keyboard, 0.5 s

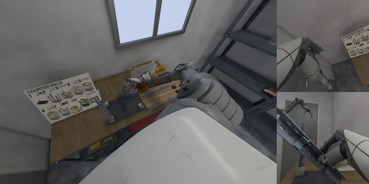R -94 590 443, -48 50 -72, -74 -67 2, 0, tips 17 42 135, 25 56 136, 7 57 135, -11 56 131. L -650 157 -11, 0 100 0, 67 0 -74, 104, tips 9 10 133, 25 -112 135, 7 -113 135, -11 -113 131. Base. Head -42 53. Camera 1591, 0 80 60, 100 0 0

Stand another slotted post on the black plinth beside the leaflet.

R> a52 r20 s8 k13 e14 l7
